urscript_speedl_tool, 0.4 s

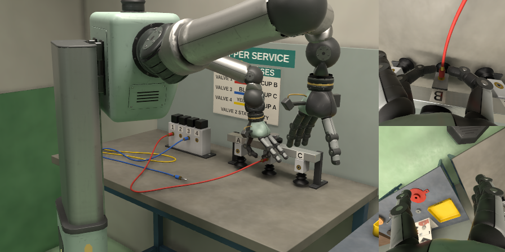R 306 335 1057, 0 100 0, -37 0 93, 126, tips 0 -75 145, 23 74 147, 0 74 147, -23 74 147. L 268 556 1640, 13 99 -5, -70 12 70, 20, tips 0 20 129, 23 -102 129, 0 -18 131, -23 -101 131. Base. Camera 645, 0 25 97, 100 0 0

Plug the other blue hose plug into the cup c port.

speedl(in_tool([0.001, -0.001, 0.000, 0.00, 0.00, 0.00]), a=5) # right
rq_move(0) # right
set_thumb([0.000, 0.000, 0.000]) # right
set_index([0.000, 0.000, 0.000]) # right
set_middle([0.000, 0.000, 0.000]) # right
set_ring([0.000, 0.000, 0.000]) # right
speedl(in_tool([0.165, 0.074, -0.095, 0.03, 0.06, 0.57]), a=5) # left
rq_move(212) # left
set_thumb([0.000, 0.000, 0.000]) # left
set_index([0.000, 0.000, 0.000]) # left
set_middle([0.000, 0.000, 0.000]) # left
set_ring([0.000, 0.000, 0.000]) # left
set_base([0.000, 0.000, 0.000])
